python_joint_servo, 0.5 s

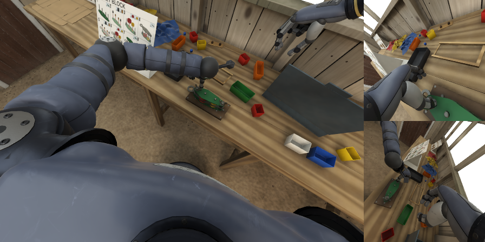R joints 87 46 -71 89 100 -72 -20, 579 -162 1183, 0 0 -100, 46 89 0, 24, tips 15 27 124, 23 66 126, 6 66 125, -10 40 66, -22 39 59. L joints 71 23 -94 93 36 -91 110, 571 101 931, 1 0 -100, -82 -57 -1, 70, tips 21 -6 125, 24 -90 125, 6 -90 125, -10 -40 66, -21 -39 60. Torso joints 791. Base. Head 20 66. Camera 107 19 1479, 38 14 -91, 33 -94 0
right.servo_j([1.523, 0.799, -1.233, 1.560, 1.748, -1.263, -0.344])
right.gripper.move(0.024)
right.move_thumb(0.015, 0.027, 0.124)
right.move_index(0.023, 0.066, 0.126)
right.move_middle(0.006, 0.066, 0.125)
right.move_ring(-0.010, 0.040, 0.066)
right.move_little(-0.022, 0.039, 0.059)
left.servo_j([1.237, 0.406, -1.644, 1.622, 0.629, -1.596, 1.917])
left.gripper.move(0.070)
left.move_thumb(0.021, -0.006, 0.125)
left.move_index(0.024, -0.090, 0.125)
left.move_middle(0.006, -0.090, 0.125)
left.move_ring(-0.010, -0.040, 0.066)
left.move_little(-0.021, -0.039, 0.060)
torso.move(0.791)
base.move(0.000, 0.000, 0.000)
head.move(0.340, 1.150)

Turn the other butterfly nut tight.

right.servo_j([1.524, 0.798, -1.234, 1.560, 1.747, -1.263, -0.342])
right.move_thumb(0.015, 0.028, 0.124)
right.move_middle(0.007, 0.066, 0.125)
right.move_little(-0.021, 0.039, 0.059)
left.servo_j([1.233, 0.471, -1.651, 1.681, 0.621, -1.589, 1.918])
left.gripper.move(0.076)
left.move_thumb(0.013, 0.001, 0.124)
left.move_index(0.023, -0.090, 0.125)
left.move_little(-0.021, -0.039, 0.059)
